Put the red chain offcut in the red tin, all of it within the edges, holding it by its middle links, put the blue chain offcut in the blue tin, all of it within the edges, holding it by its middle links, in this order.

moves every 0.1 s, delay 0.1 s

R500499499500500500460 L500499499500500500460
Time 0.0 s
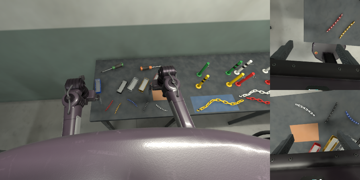C562 R540678338500600500400500493110e558625249 L435678319500600500600500507110e448625230

R500499499500500500460 L494499499501498500460
R500499499500500500460 L485498499502495500460
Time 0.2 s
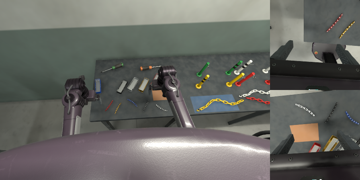C562 R540678338500600500400500493110e558625249 L435678319500600500600500507110e448625230

L474496498503491500500
L464494498505488500500
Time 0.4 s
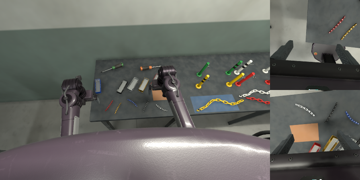C562 R540678338500600500400500493106e558625249 L430677319500600502599500512110e448625229

R500499499500500500460 L457492498506485500500
R501500499500500500460 L454489497506484501460
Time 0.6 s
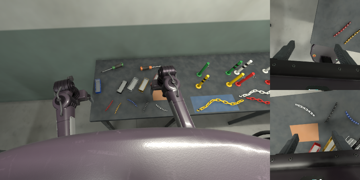C562 R540678338500600500400500493077e558625249 L422676319500600506597499522095e449625229

R501500499500500500466 L454485498506484502460
L455481498506483502463
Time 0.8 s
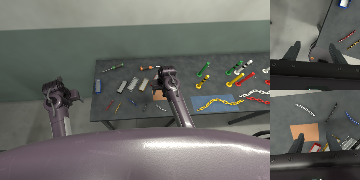C562 R540678338500600500400500493048e558625249 L412674319498599510594498534070e451625231

R500499499 L456478498506483502500
L458476498506483503500
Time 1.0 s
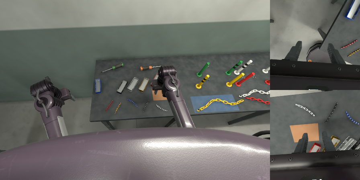C562 R540678338500600500400500493036e558625249 L402669318496599514589497546059e451625233

L459474497506483503500
L458473497506484503500
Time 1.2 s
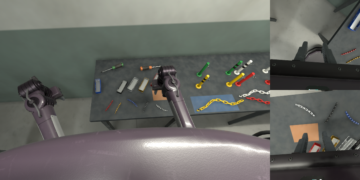C562 R540678338500600500400500493036e558625249 L392664318492598518582496557036e450625235

L460473498505484504500
L462474498504485504500
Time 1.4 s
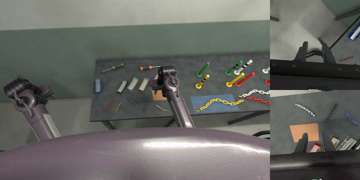C562 R540678338500600500400500493036e558625249 L383658317487597521574495567036e448625238

L469479497504488503500
L478485497503491502500
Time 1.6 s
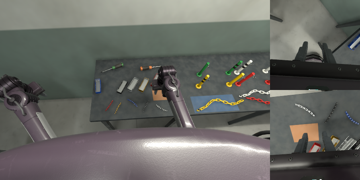C562 R540678338500600500400500493036e558625249 L375653317482596522567495574036e443625239

L488490499501495502500
L496495499
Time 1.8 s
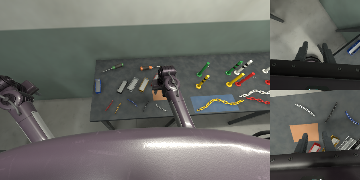C562 R540678338500600500400500493036e558625249 L371650317480595523562495578036e441625241

hold
hold
